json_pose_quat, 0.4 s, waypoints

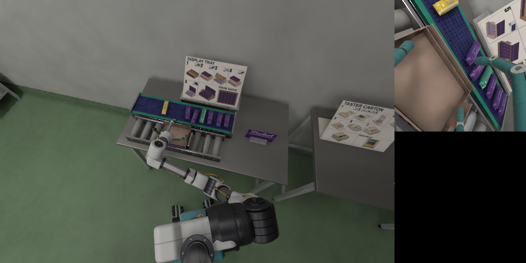R 630 32 93, 74 -34 -58, -10 -91 41, 137, tips 0 -95 199, 32 18 202, -81 47 199. Base. Head -10 62. Camera 40 -13 1111, 46 -8 -88, -17 -99 0
{"arm": {"position": [0.630, 0.032, 0.093], "rotation": [0.213, 0.888, 0.040, 0.406], "gripper": 0.137, "thumb": [0.000, -0.095, 0.199], "index": [0.032, 0.018, 0.202], "middle": [-0.081, 0.047, 0.199]}, "base": [0.000, 0.000, 0.000], "head": [-0.173, 1.083]}

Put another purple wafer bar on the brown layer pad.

{"arm": {"position": [0.629, 0.032, 0.098], "gripper": 0.131, "thumb": [0.000, -0.091, 0.199], "index": [0.026, 0.015, 0.199], "middle": [-0.079, 0.046, 0.199]}, "head": [-0.172, 1.083]}
